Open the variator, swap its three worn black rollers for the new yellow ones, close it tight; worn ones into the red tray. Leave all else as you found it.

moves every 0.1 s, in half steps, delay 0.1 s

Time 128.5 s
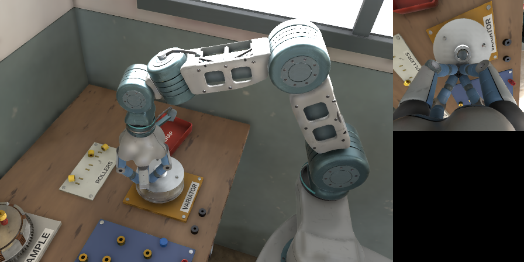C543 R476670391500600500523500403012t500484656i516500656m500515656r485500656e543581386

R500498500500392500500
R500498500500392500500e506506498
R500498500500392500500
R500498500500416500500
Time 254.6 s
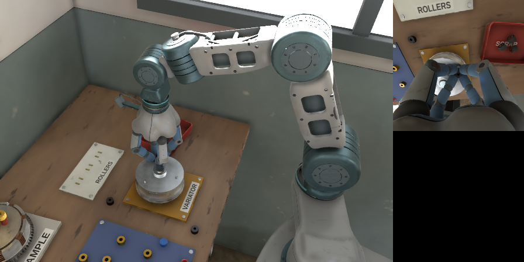C543 R481670409500600500599500515012t500484656i516500656m500515656r484500656e546578392

R500498500500544500500
hold
hold
hold
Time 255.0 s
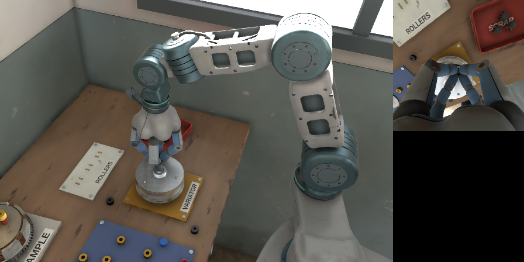C543 R481670409500600500600500495012t500484656i516500656m500515656r484500656e546578392

hold
R500496500
hold
R500494500
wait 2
Rt500505498i491500496m500491496r509500496
R500494500500498500500t500499500i501500500m500499500r501500500
R500492500500496500500t500498500i502500500m500502500r498500500
R500492500500488500500
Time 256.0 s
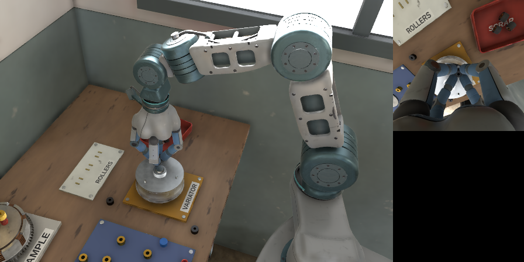C543 R481670409500600500600500497015t500483656i517500657m500517657r483500657e546578392

R500494500500454500500r499500499
R500496500500416500500e504504500
R500498500500396500500t500499500i502500500m500502500r498500500
R502498500500392500500
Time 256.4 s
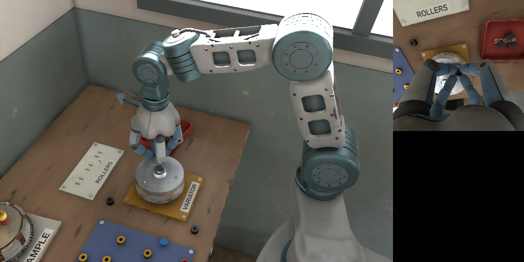C543 R481668409500600500593500537017t500482656i518500656m500518656r482500656e547578392

R500500500500390500500t500498501i502500501m500503501r498500501
R500500500500390500500t500498501i502500501r498500501
R500500500500390500500t500498501m500502501r498500501
R500500500500390500500
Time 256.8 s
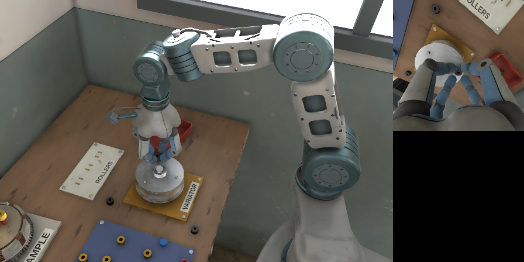C543 R481668409500600500540500592021t500480657i520500657m500520657r480500657e547578392

R500500500500390500500e506506500
R500500500500392500500i501500500
R502500500500392500500
R500500500500390500500
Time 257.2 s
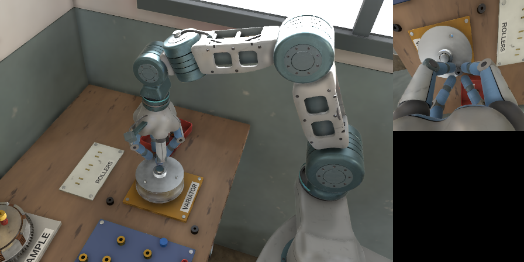C543 R481668409500600500454500589023t500479657i521500657m500521657r479500657e547579392

R500500500500390500500
R500500500500390500500
R500500500500390500500
R500500500500392500500
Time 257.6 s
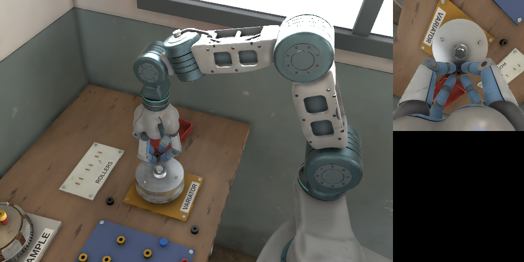C543 R481668409500600500408500539023t500479657i521500657m500521657r479500657e547579392

R500500500500392500500
R498500500502390500500e498506500
R500500500502390500500
R502500500500390500500
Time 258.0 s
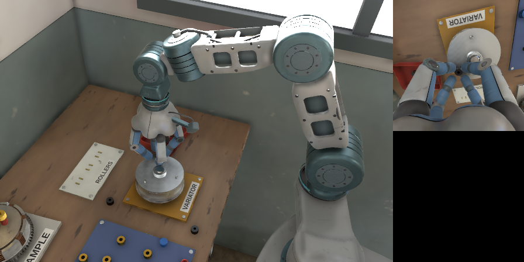C543 R481668409500600500407500462023t500479657i521500657m500521657r479500657e547579392

R500500500500390500500
R498500500500392500500
R500500498500392500500
R500504500500390500500
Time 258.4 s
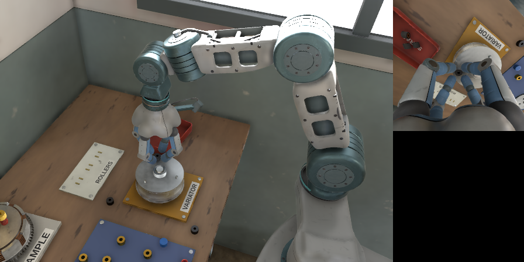C543 R481668409500600499470499405023t500479657i521500657m500521657r479500657e547579392

R500504500502390500500e502506498
R500504500502398500500
R500502500500434500500
Rm500501500
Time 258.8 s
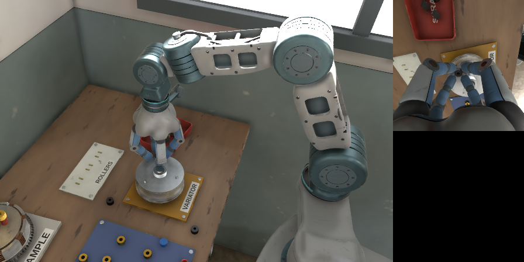C543 R481669409500600500533500406022t500479657i521500657m500521657r479500657e547580392

R500500500500496500500
hold
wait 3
R500502500
hold
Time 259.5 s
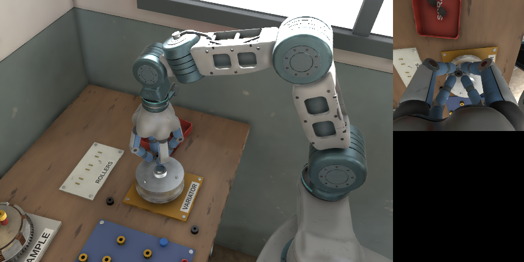C543 R481669409500600500538500407023t500479657i521500657m500521657r479500657e547580392

hold
Rm500502500
Rm500502501
hold
Rt500504500i496500500m500497501r504500500
R500502500500502500500
R500504500500504500500i496500500m500496500r504500500
R500502500500504500500t500504500i495500500m500495500r504500500
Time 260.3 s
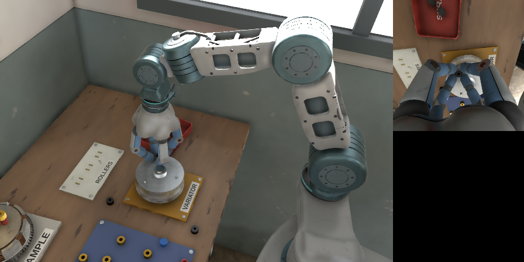C543 R481670409500600500537500407017t500483657i518500657m500518658r482500657e547580392

R500502500500526500500t500502499i495500498m500494497r505500498
R500500500500566500500t500507496i488500494m500487493r512500494
R500502500500598500500t500512493i481500489m500480488r519500489
R500500500500608500500
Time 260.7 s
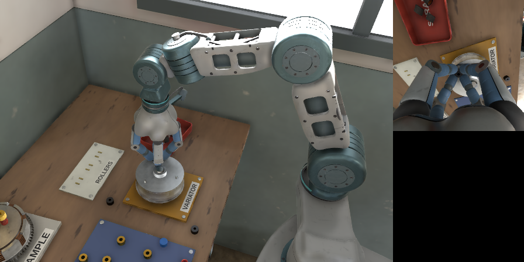C543 R481670409500600500506500400013t500484656i516500657m500516657r484500657e547580392

R500500500500610500500
R500500500500610500500e502504500
R500498500500610500500
R500498500500610500500m500482490
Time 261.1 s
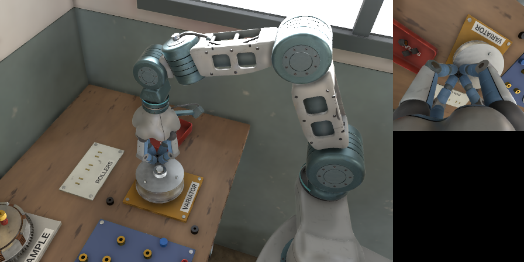C543 R481670409500600500434500425012t500485656i516500657m500516657r484500656e547580392

R500500500500610500500
R500498500500610500500
R500498500500610500500
R500498500500608500500
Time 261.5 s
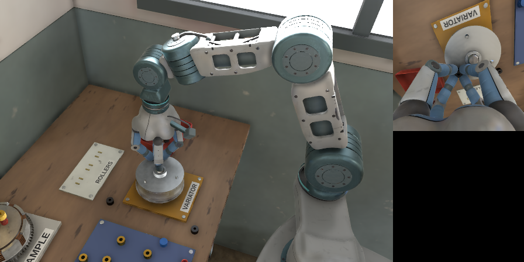C543 R481670409500600500400500495012t500485656i516500657m500516657r484500656e547579392

R500498500500608500500e504504500
R500498500500610500500
R500498500500610502500
R500498500500610500500
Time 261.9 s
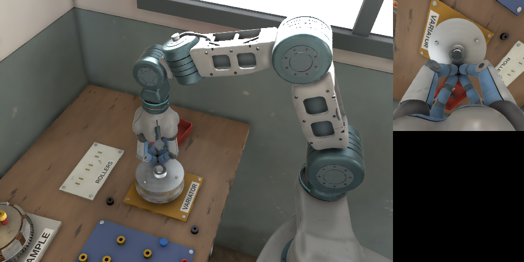C543 R481670409500600500432500574012t500484656i516500657m500516657r484500657e547579392

R500498500500610500500
R500498500500610500500
R500498500500610502500
R500498500500610502500e502506502
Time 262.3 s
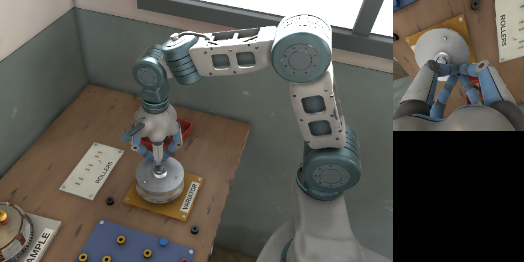C543 R481670409500600500505500600012t500484656i516500657m500516657r484500657e546579392

R500498500500610500500
R500498500500608500500
R500498500500608500500
R500498500500610500500
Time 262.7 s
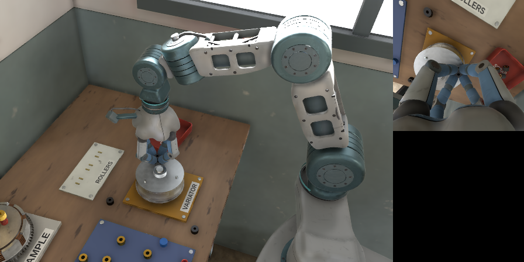C543 R481670409500600500567500574012t500485656i516500657m500516657r484500657e546579392

R500498500500610500500
R500498500500610500500
R500498500500586500500
R500498500500544500500
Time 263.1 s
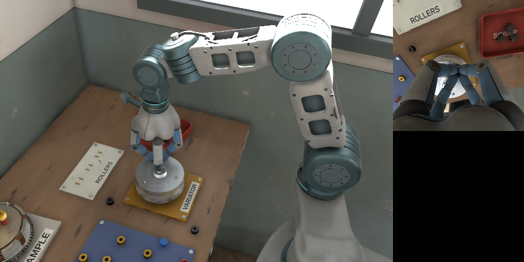C543 R481670409500600500600500506012t500485656i516500657m500516657r484500657e546579392

hold
hold
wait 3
R500496500
hold
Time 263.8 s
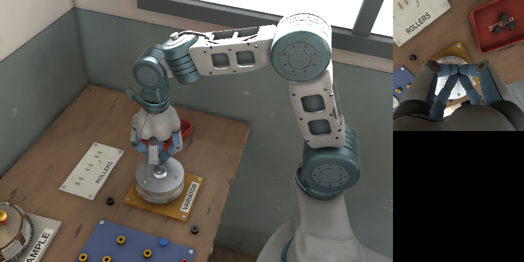C543 R481670409500600500600500495013t500484656i516500657m500516657r484500657e546578392

hold
Rt500505497i491500495m500491495r509500495
Rt500499500i501500500m500499500r501500500
R500494500500498500500t500498500i502500500m500502500r498500500
R500492500500488500500t500498500i503500500m500503500r497500500
R500492500500452500500
R502496500500416500500i501500500
